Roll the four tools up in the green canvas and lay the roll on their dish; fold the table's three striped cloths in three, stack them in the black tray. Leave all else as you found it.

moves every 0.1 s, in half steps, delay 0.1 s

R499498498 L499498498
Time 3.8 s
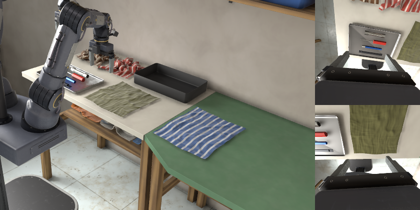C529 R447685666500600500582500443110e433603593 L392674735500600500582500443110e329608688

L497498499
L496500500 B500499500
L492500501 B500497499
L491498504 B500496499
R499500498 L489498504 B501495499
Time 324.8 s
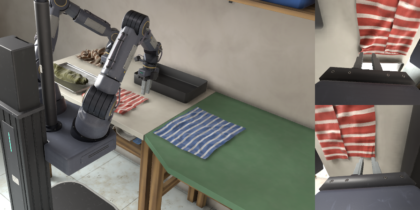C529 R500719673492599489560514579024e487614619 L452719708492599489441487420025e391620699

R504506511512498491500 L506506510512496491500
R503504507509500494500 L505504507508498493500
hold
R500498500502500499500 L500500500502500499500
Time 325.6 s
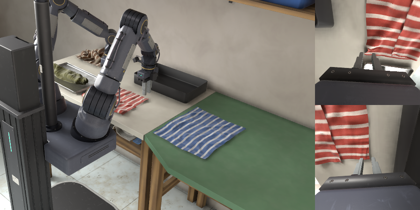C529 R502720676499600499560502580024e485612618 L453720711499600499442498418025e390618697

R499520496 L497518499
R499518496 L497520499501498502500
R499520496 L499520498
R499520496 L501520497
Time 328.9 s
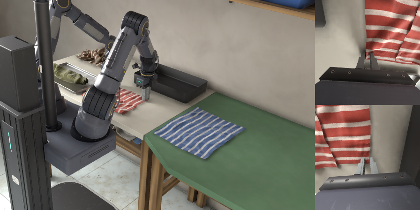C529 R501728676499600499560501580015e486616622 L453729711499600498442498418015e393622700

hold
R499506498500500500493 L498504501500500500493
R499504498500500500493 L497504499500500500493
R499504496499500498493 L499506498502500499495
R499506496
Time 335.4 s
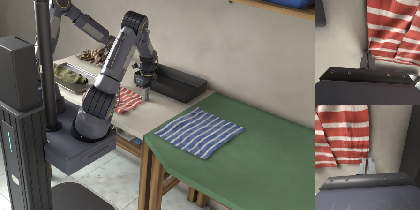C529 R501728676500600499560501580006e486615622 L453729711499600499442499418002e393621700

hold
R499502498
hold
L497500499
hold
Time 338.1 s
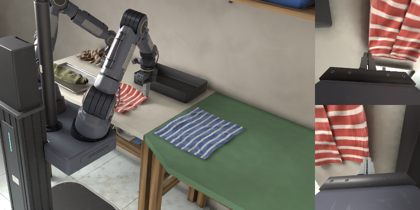C529 R501721676500600499561501580001e485613618 L453721710499600499442499419002e390618698

R486462482502504499500 L488462486502508499500
R484460476502504499500 L483460479502508499500
R480466471502504499500 L479466474
R477472468502502499500 L478472472502502499500
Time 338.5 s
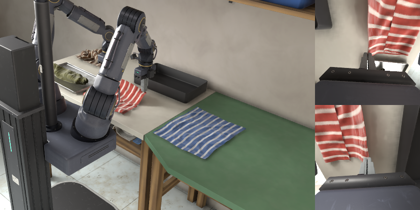C529 R498714672500600500563500578001e483609612 L450714707500600500437500422002e385614694

R475478465502500499500 L477478468503502497500
R475480465501500497500 L477480468
R472484464501500497500 L477484468502500499500
R470488463501500497500 L474488467502500499500
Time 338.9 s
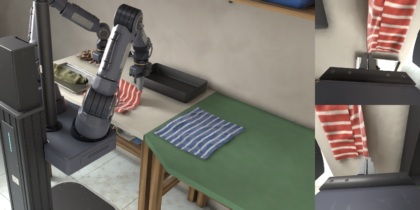C529 R493709665501600501563498578001e481604603 L445709701502600501437502422002e379610688

R471496460502500499500 L473494465504500499500
R472500462504500499500 L473500465
R472506462 L473506465502500499500
R470510463501500497500 L474510467501500497500
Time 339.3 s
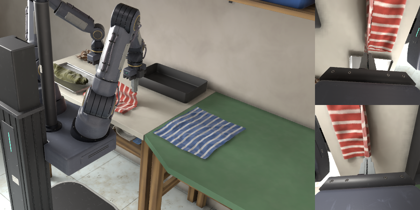C529 R487708657502600504563496578001e479602595 L440708694503600503437504422002e374607682

R471514464501500497500 L474514467503500497500
R471514464503500497500 L474516467
R473518465 L475518469502500499500
R473522465502500499500 L475522469502500499500
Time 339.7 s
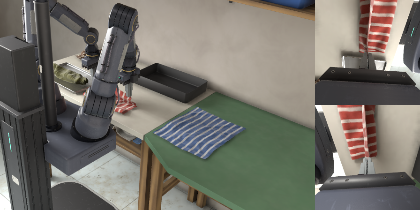C529 R480712650504600505563493577001e477600590 L435712687504600505437506422002e371605678

R475526469502500499500 L477526470
R477528470 L478528472501500497500
R481530473 L480528476
R482526477 L483526479502500499500
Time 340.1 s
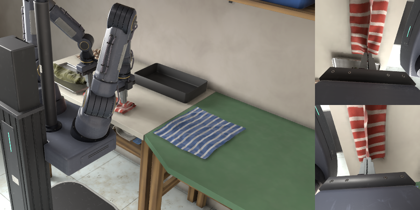C529 R476718644505600506563492577001e476600588 L430718681505600506437508422002e370605677

R484522481 L486522482
R487518484 L487518484
R490514487501500497500 L490512487
R494508491 L493508492
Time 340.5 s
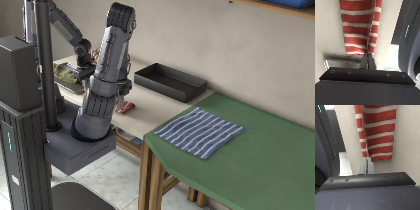C529 R473722640505600506563492577001e475600591 L427722678505600506437508422002e372605678

R498504494500500500500 L496504495
hold
hold
hold
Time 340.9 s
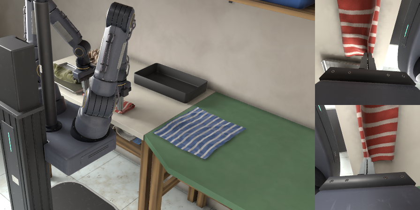C529 R472723639505600506563492577001e474600592 L427723677505600506437508422002e373605678

R498502501 L497504497502502499500
R498506501 L496508495
R498508501 L497508493500500500500
R500506500498500501515 L498506494499500503514
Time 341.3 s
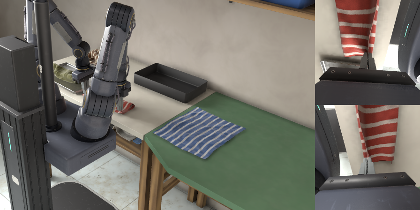C529 R472724640505600506563492577001e474600593 L426724677506600507437509423002e373605679

R502504499
R502502499500500500529 L499502498498500501528
R500500500
R500500500 L501500497
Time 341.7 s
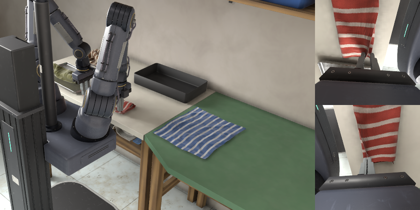C529 R472725640505600506563493577001e474601595 L426725676504600505437507423023e375606680

R500500500
R500502500 L501500497
hold
hold
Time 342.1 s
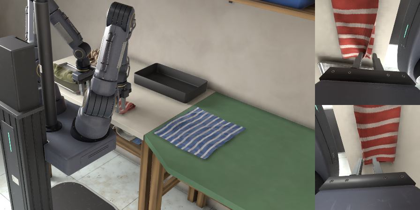C529 R472726640505600506563493577030e474601596 L426726676504600505437507423030e375606680

R499498498
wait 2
R499500498 L499500498
R499502498 L499502498
R499504498 L499504496
R499504498498500501500e492502507 L499504496
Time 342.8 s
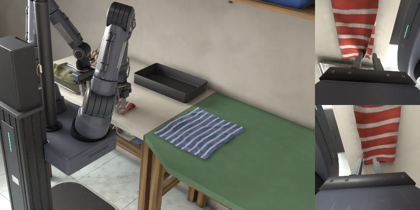C529 R472726640505600506563493577030e474601596 L426726676504600505437507423030e376606680

R499504498 L499504498
R497504499 L499504498
R499504498 L499502498
L497502499
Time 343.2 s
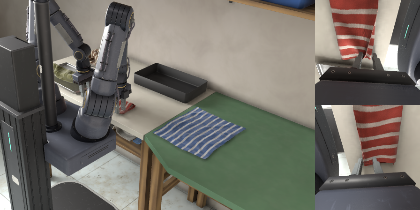C529 R472727640504600505563494577030e473601597 L426727676504600505437507423030e377606681

hold
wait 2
R499502498 L499500498
R500504500502502499500 L502504499
R500506500 L502506499
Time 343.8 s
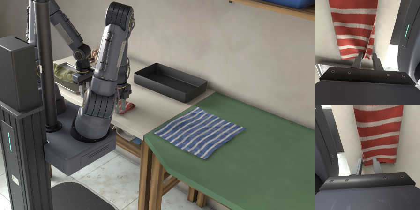C529 R472727640504600505563493577030e473601598 L426727676504600505437507423030e377607681

R499506498 L500504500
R499506498 L499504498
hold
R499504498500500500496 L499504498500500500496
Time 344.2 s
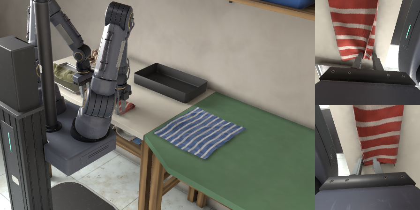C529 R472728640505600506564493577030e472601599 L426728676505600506437507423030e378607682

hold
hold
hold
hold
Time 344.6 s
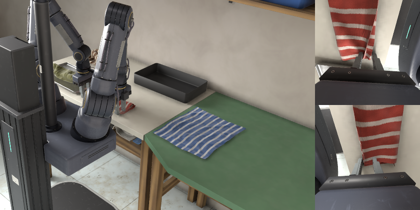C529 R472728640505600506564492577028e472601599 L426728676505600506437508423030e378607682

R499504498501500502497
hold
hold
R499504496498500501497 L497504499500500500496
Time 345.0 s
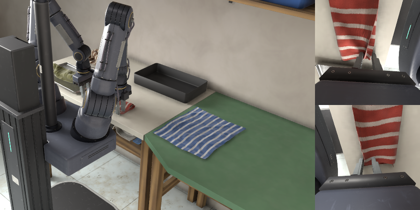C529 R473728641505600507564492577025e473601599 L426728676505600506437508423026e378607682

hold
R499504498
hold
R499504498500500500495 L497504497499500503495
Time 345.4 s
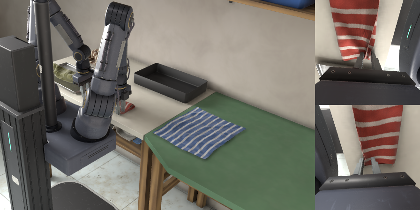C529 R472728640505600506564492577023e473601599 L427728676505600507437508423023e378607681

hold
hold
hold
R499504498500500500495 L497504499498500501495
hold
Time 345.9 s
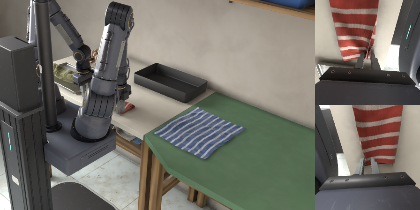C529 R472728640505600506563492577019e472601599 L426728676505600506437508423019e378607682

L499504498
hold
R500504500498500501492 L499504498500500500492
R500504500498500501492 L500504500500500500492
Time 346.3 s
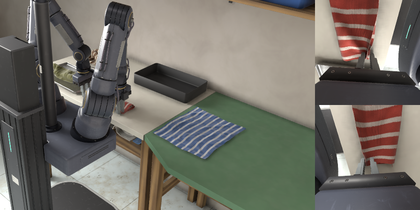C529 R472728640505600506563492577015e472601599 L426728676505600506437507423015e378607682

R501504497501500502495 L500504500
hold
R499504496500500500500
hold
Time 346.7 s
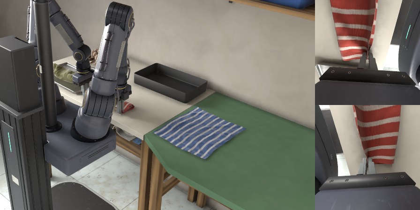C529 R472728641504600506564492577003e473601599 L426728676505600506437508423007e378607682

R499506498
hold
R499504498
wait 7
R499506498
hold
R499504498
hold
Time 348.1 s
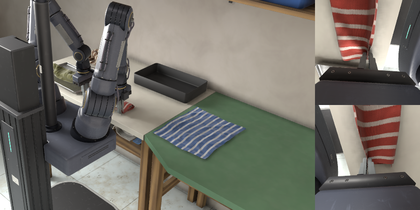C529 R472728641505600506563492577003e472601599 L426728676504600506437508423007e378607682

hold
hold
hold
hold
hold
R499506498
hold
R499504498
hold
hold
hold
hold
hold
R499506498
hold
R499504498
hold
hold
hold
hold
hold
R499506498
hold
R499504498
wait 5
R499506498
hold
R499504498
hold
hold
hold
hold
L500502500
hold
hold
L497502499
R499502498
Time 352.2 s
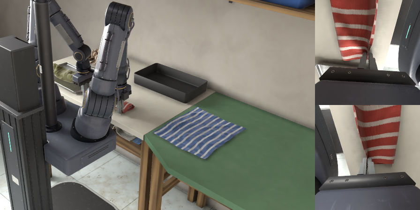C529 R472728641505600506563492577003e473601599 L426728676504600506437507423007e378607682

L499500498
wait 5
R499500496
L500500500
R499500498 L500498500
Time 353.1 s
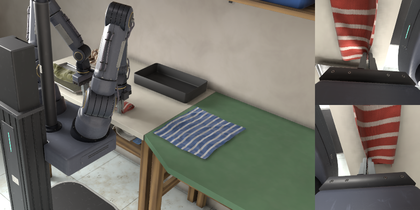C529 R472728640505600506563492577003e473601599 L426728676504600506437507423006e378607681

R499496498 L500496500
R499494498 L499494498
R499490498 L499490498
R499486498 L497486499500500500495
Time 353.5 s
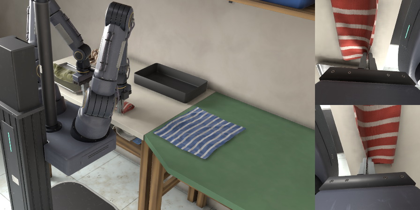C529 R472727640505600506563493577003e473601598 L426727676505600506437507423005e377606681

R499482498 L497482499
R499480498 L499480498
R500480500 L501480497
R500482500 L499482498
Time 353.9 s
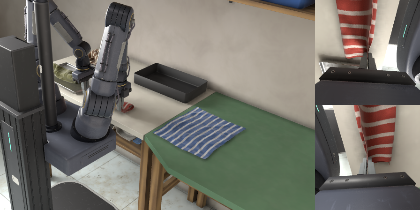C529 R472724640505600506563493577003e473600594 L426724676505600506437507423003e373605678

R499490498
hold
hold
hold
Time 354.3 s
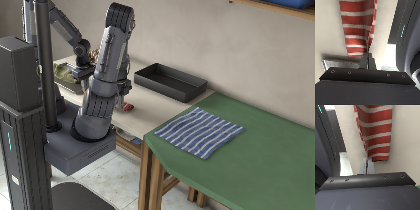C529 R472722640505600506564493577003e474600591 L426722676504600506437507423003e371605677

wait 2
R500484500 L501484502
R503466501 L504466505
R507450506 L510450509
R513442510502498499500 L515442516502500499500
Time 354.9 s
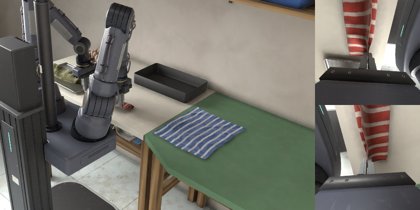C529 R473719641504600506564493577003e474600587 L427718677504600506437507423003e369604675

R522434517 L524436523
R528434521 L530434527501500497500
R537436528501500497500 L539436532503500497500
R544440530502500495500 L544442534
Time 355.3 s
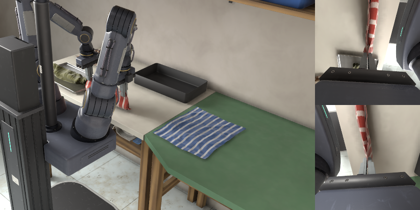C529 R477705644504600507563492577003e476600578 L432705681505600506437508423003e364603670

R553448530503500497500 L552448533504500499500
R558454533503500497500 L556452533
R564460535503500497500 L561458534503500497500
R564464537503500497500 L564464537505500496500
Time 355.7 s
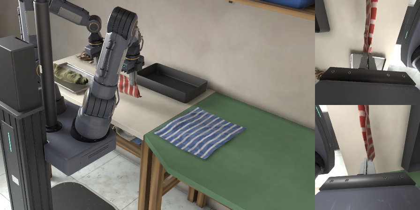C529 R488694651506599509563489577003e478600577 L442694688507599508437511423003e368604673

R567472538503500497500 L565472539
R568478542503500497500 L568478540503498497500
R568486542505500496500 L568486540505500496500
R568490542507500495500 L566490540509500494500
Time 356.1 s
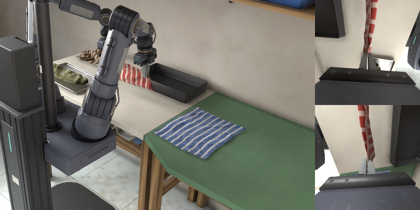C529 R502688660508599510562487577003e479601583 L457688697509599510438513423003e377606680

R568492542509500494500e507506545 L566492540509500494500
R572492545508500493500 L568492540509500494500
R570492545506500493500 L566494540507500495500
R569494543506500493500 L564494541506500493500
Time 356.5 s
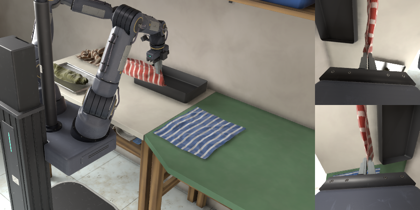C529 R517686669512598515562481576003e481602592 L471686705512598515438519424003e389610686

R568496546507500495500 L565494543506500493500
R569496548509500494500 L565494545508500493500
R568496550508502493500 L564496547509500494500
R564498552508502493500 L563498550509500494500
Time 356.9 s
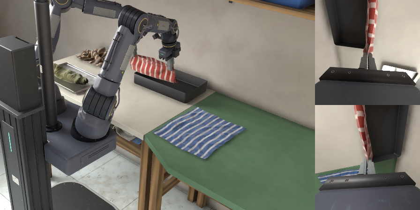C529 R532686679515597519561476576003e486606602 L485685714516597519439524425003e400615690

R563500555510500492500 L562500553510500492500
R562504553512500491500 L560504553512500491500
R555508551512500491500 L552506550512500491500
R548510545510500492500 L546508544510500492500
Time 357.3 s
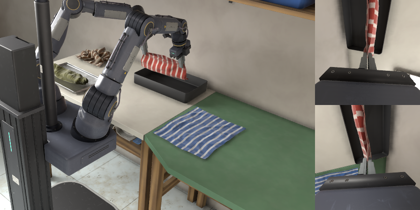C529 R546686690520595525560468574003e492612612 L499686726520595525440532426003e411622692

R540508540508500493500 L539508538508500493500
R530508531507500495500 L530508531507500495500
R520506522505500496500 L519506525507500495500
R515504516505500496500 L513504516
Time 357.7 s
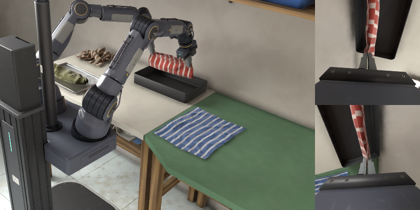C529 R555688699524592530558462572003e496618618 L508688734524592530442538428003e418627694

L506502509
hold
hold
hold
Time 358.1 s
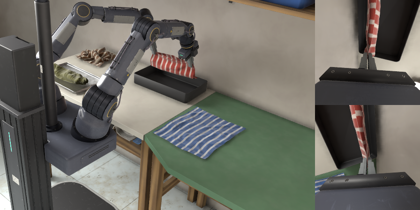C529 R557689701525591532558459571003e497620620 L510689736525592531442540429003e420629694

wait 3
R498498501
R498496501
hold
hold
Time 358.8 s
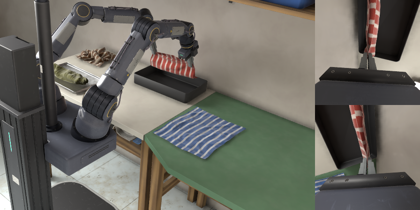C529 R557689701525591532558460571003e497620620 L510689736525592531442540429003e420629694

hold
R503502503 L501502504501500497500
R507506508 L507506508
R514510514501500497500 L512510514502500499500
R519512516503500497500 L517512517504500499500
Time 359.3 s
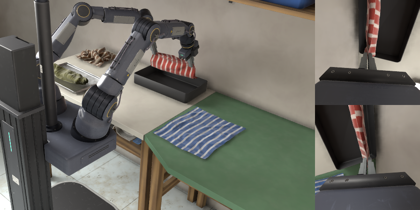C529 R557690702525591532558459571003e498621621 L511690737526591532443541429003e421630695

R520516518 L518516519505500496500
R521520520503500497500 L519518520505500496500
R521522520505502496500 L519522520503500497500
R519526516505502496500 L517526517503500497500
